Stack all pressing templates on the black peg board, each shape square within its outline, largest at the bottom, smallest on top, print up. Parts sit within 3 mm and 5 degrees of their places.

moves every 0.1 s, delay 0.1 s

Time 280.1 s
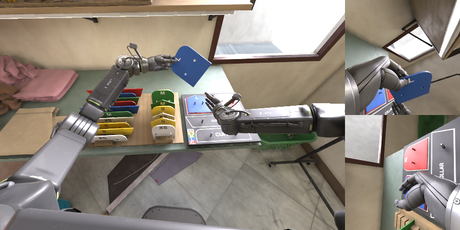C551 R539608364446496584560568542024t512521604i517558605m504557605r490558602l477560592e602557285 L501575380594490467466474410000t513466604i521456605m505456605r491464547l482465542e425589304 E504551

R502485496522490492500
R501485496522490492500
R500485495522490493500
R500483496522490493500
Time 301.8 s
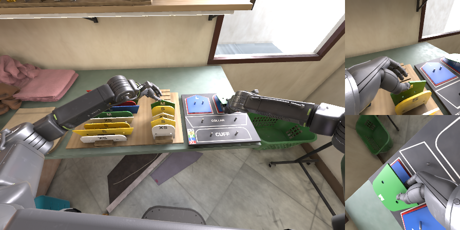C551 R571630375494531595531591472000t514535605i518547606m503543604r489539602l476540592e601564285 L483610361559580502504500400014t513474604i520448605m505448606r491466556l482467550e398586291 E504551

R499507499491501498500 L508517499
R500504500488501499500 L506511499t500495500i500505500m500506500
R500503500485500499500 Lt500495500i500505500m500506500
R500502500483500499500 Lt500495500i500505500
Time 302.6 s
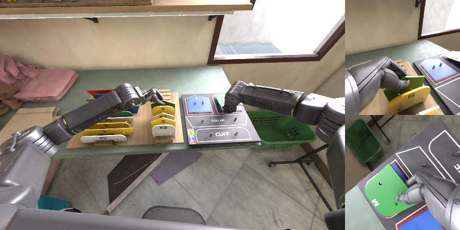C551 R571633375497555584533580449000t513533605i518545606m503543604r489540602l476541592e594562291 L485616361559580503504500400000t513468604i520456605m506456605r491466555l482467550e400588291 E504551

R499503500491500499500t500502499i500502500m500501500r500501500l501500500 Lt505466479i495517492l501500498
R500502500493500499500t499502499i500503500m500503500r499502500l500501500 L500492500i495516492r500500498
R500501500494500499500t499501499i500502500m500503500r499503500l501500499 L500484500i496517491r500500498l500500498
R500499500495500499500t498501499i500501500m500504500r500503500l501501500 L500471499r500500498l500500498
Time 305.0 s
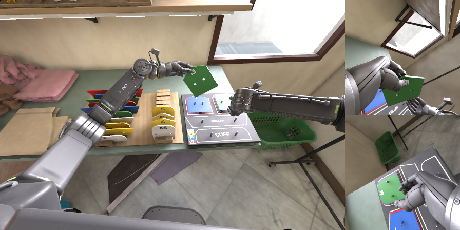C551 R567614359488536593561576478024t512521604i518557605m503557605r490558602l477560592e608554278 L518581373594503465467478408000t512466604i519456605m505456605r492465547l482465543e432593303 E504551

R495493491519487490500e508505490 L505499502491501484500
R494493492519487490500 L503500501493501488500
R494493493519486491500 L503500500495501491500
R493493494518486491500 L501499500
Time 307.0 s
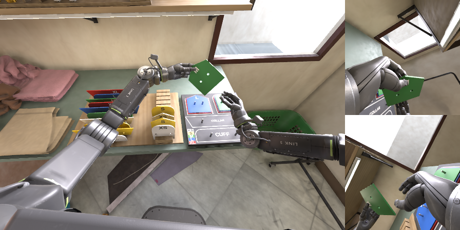C551 R550600354421472554555506583024t512521604i518557605m503557605r490558602l477560592e611567271 L520580374591481464460474412000t512466604i519456605m505456605r492465547l482465543e438596302 E504551

R492496502
hold
hold
R499499499
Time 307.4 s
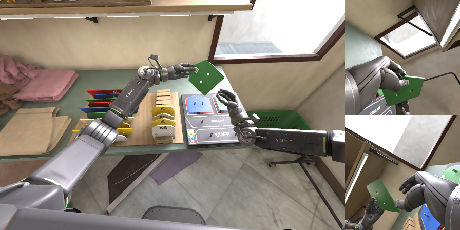C551 R548598355419472551552502585024t512521604i518557605m503557605r490558602l477560592e610567272 L520580374591481464460474412000t512466604i519456605m505456605r492465547l482465543e438596302 E504551

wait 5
R495499500502501501500
R489500501503503502500
R479499505504505503500
R472496510504506504500 L498498499t505467479m499518488r500499500
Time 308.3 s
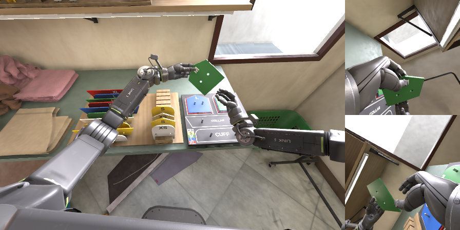C551 R546599356419470551553501585024t512521604i518557605m503557605r490558602l477560592e609568273 L520580374591481464460474412000t512466604i519456605m505456605r492465547l482465543e438596302 E504551

R469493513503505503500
R471490515t501502500i500499500m500498500r500497500l500497500
R476491513t501504500i500497500m500496500r500495500l500495500e483499518
R482491511r500495500l500495500e486498515
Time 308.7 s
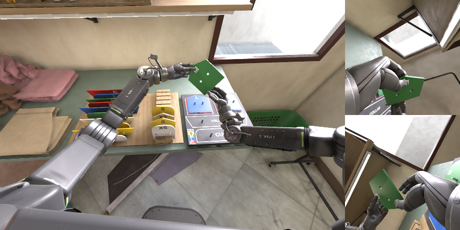C551 R537596361423465554558500582022t512522604i518557605m503557605r490557602l477559592e602572281 L520580374591481464460474412000t511466603i519456605m505456605r492464547l482465543e438596302 E504551

R488494506t500504500i500496500m500496500r500495500l500494500
R493496503i500496500m500496500r500495500l500494500
Rt500503500m500496500r500495500l500494500
Rt500503500i500496500m500496500r500495500l500494500
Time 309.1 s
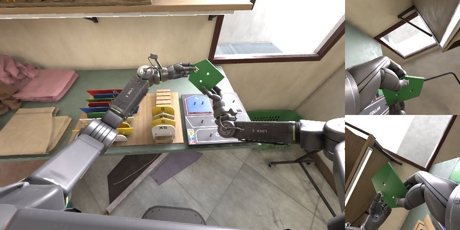C551 R533595363424465554558500582013t513526604i518552605m503551605r490551602l477551592e600571283 L520580374591481464460474412000t511466603i519456605m505456605r492464547l482465543e438596302 E504551

Rt500503500i500496500m500496500r500494500l500494500
Rt500503500i500496500m500496500r500494500l500495500
Rt500503500i500496500m500495500
Rt500503500i500496500m500495500
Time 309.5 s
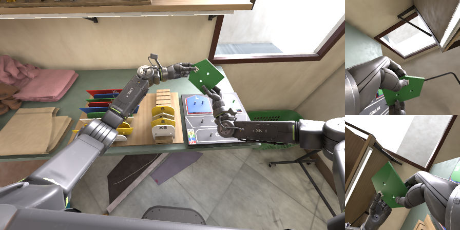C551 R533594363424465554558500581007t513529604i518549605m503547605r490545603l477545592e600571283 L520580374591481464460474412000t511466603i519456605m505456605r492464547l482465543e438596302 E504551

Rt500504500i500496500m500496500
Rt500501500i500499500m500499500r500499500 Lt503474486i498512494m499514491
R500500499t501513495i499493497m500497498r500498500l500498500 L500501499t501491497i499504499m500505498
R501501500t503527486i499486493m501494496 L501502499t500501500i499500500m500499500
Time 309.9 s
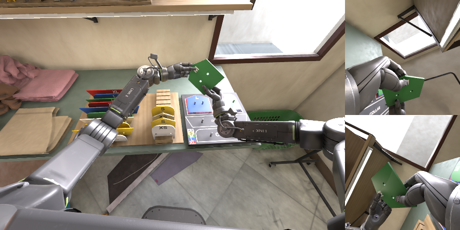C551 R533595363424465554558500581002t513531605i518546606m503543605r490542602l477544592e600571283 L520580374591481464460474412000t511466603i520456605m505456605r492464547l482465543e438596302 E504551

Rt505535478i499480489m501490494 Lt500501500i499499500m500499500
Rt504532480 Lt500501499i500498499m500498499
Ri498479489m500489494r501494497l500499500 Lt500501500i500497500m500498500
R499499499 L498499500t500505500i499494500m500494500r500501501l500500501
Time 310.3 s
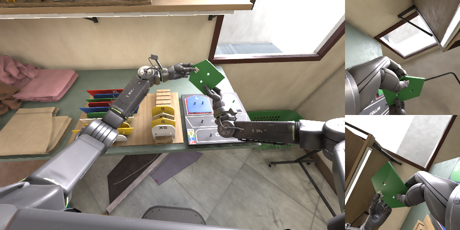C551 R533595363424465554558500581000t514535603i517546605m504543605r489541603l477542592e600571283 L521581374591480464460474412003t511469604i520454605m505453605r492464547l482465543e438596302 E504551

L490501503t501506500i500495500r500500503
Rr500498499 L479504507t501506500i500496500r500501504l500502504
L465507510500499502500t501502500m500498500r500503504l500501503
L456509509501499506500r500502505l501502505
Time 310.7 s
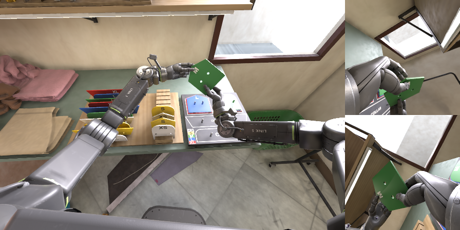C551 R533595364424465554558500581000t516535603i518546605m507543605r490538601l477541592e600571283 L518581376591480464460474412013t512474604i520449605m505448605r492464549l482465544e438595302 E504551

R500501500498500501500 L455509500503498512500t500499501
R501502500495500503500t501530481i498478488m497489493r501499500 L459508489505497517500r500499503l501501503
R502505501491499505500 L466507480506496521500r500500502
R503507502488498507500 L471506475506495522500l500500501
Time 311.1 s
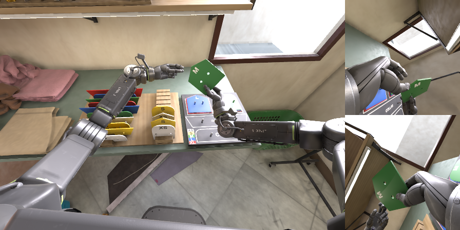C551 R534596364424466555558504581000t516535603i518546605m506543604r490538601l477541592e600571283 L503585376594494466466472410014t512474605i520448605m505447605r492466555l482467549e423594300 E504551

R504509504485498509500 L474506474506495523500
R505510504483498510500t500530482m498489494r500498499 L476506474507495522500
R504511505482499511500 L478506475508496522500
R504511504481499511500 L479505476509495521500
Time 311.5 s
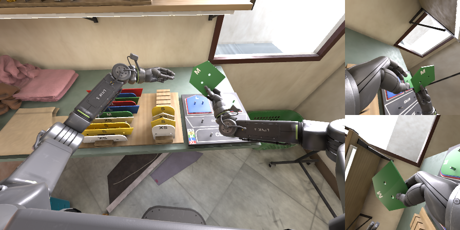C551 R535599365426467559555520581000t516535603i518546605m506543604r490538602l477541592e602571282 L496588370594518472478472407014t512474605i519448605m505447605r492467556l482467550e411592297 E504551

R504511504480500511500 L480505477510495521500
R504511504480501511500 L481504478511495521500
R502511504480501511500 L482505478511495521500
R502511505480502511500e499489504 L483506479511495521500
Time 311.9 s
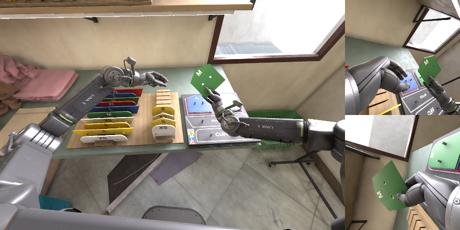C551 R537603368430472566550547573000t516535603i518546605m506542604r490538601l477541592e603569281 L488591362587545483491480402014t512474605i519448605m505447605r492467556l482467550e398585291 E504551

R501510504480503511500 L485510479511495520500
R500510504479504511500 L486514480511495520500
R498509503479506511500 L490523481511496518500
R497509503479507511500t499530482r500499499 L493529483509496516500
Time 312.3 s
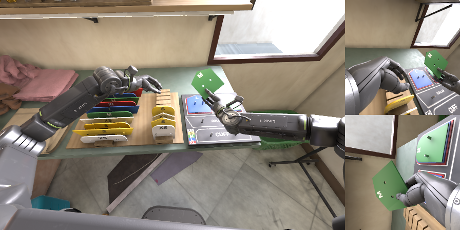C551 R537607369435478573545566560000t516535603i518546605m506542604r490538601l477541592e603566282 L483595357577563494500490400014t512474605i519448605m505447605r492467556l482467550e393583288 E504551

R496508503480509510500 L498531488506498511500
R495507503480510509500 L500527493504499506500
R493506502481512508500 L502517497
R491505501481514507500 L501509498501500501500
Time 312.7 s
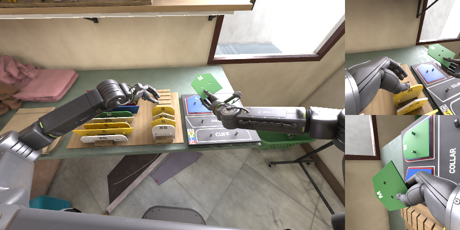C551 R537610371445488582540583539000t515535603i518546605m506542605r489538601l477541592e601562285 L481605353567574502504499400014t512474605i520448605m505447605r492467556l482467550e391585285 E504551

R490504500482515506500
R489504500482516505500t499530482m499488493r501498499
R489505500483516505500 L500499499
R488508500483516505500
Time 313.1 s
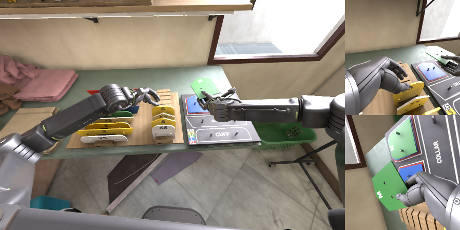C551 R534613372461505592537592511000t515535603i518547605m504542604r490538601l477541592e593556292 L481607353566575503504500400014t512474605i520448605m505447605r492467556l482467550e392587284 E504551

R489512501483515504500t499530482m501492495r501497499
R489517500484515504500
R490524500486513504500
R492530499489511503500
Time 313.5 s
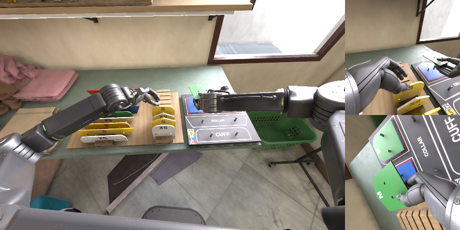C551 R531617373475519595533594490000t514535603i518547605m503542604r490538602l477541592e587555296 L481607353566575503504500400014t512474605i519448605m505447605r492467556l482467550e392587284 E504551

R495529500492507502500
R497524499
R499515499
hold
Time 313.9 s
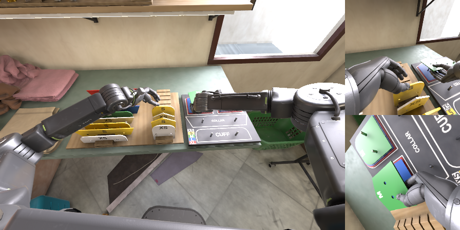C551 R529627373484528595528593477000t514535603i518547605m503542604r490538602l477541592e581560299 L481607353567575503504500400014t512474605i519448605m505447605r492467556l482467550e392586284 E504551

Rt498529483i498477487m501491495r500498499
hold
hold
Rm500490494
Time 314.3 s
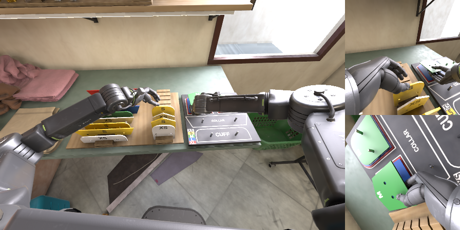C551 R529629373484529594528593477000t514535603i518546605m504542605r489538602l477541592e580561299 L481607353567575503504500400014t512474605i520448605m505447605r492467556l482467550e392586284 E504551

hold
R501498499 L502500499
hold
hold
R501499499
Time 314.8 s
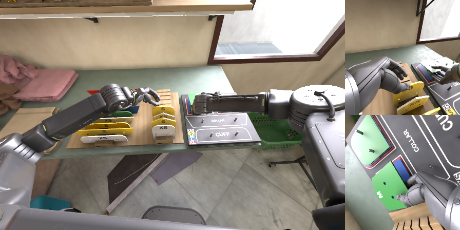C551 R529629373484529594528593477000t514535603i518546605m504542605r489538602l477541592e581561299 L481607353567575503504500400014t512474605i519448605m505447605r492467556l482467550e392587284 E504551

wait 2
R500499499498501498500 L503506499
R500500498496501496500 L506513499
R500501498494501494500 L508520499
R499503498494500494500 L508522498t500496500i500501500m500503500
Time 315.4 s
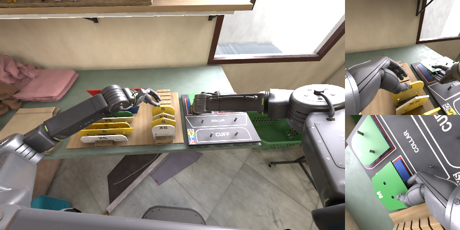C551 R529629373485531594530592475000t514535603i518546605m504542605r489538602l477541592e580561299 L482609353567575503504500400014t512474605i519448605m505447605r492467556l482467550e393588284 E504551

R499507499494500495500 L509520499t500494500i500504500m500505500
R500511499494500497500 L509517499t500494500
R500510499492500499500 L508510499t500494500i500504500m500505500
R501507500490500499500 L504505499500499501500t500494500i500504500m500505500
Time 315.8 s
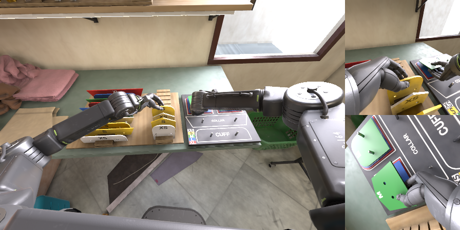C551 R529632373487539591535588468000t514534603i518546605m504542605r489539602l477541592e576561301 L485616353567575503504500400005t512469605i520451605m505452605r492467556l482467550e396592284 E504551

R501504500487500499500 Li500504500m500505500
R501503500485501499500t497529483 Lt500499499i500504500m500500499
R500502500484501499500 Lt501490497i500503499m500504498
R500501501483500499500 Lt503475489i498509496m499511494r500499498l500499499
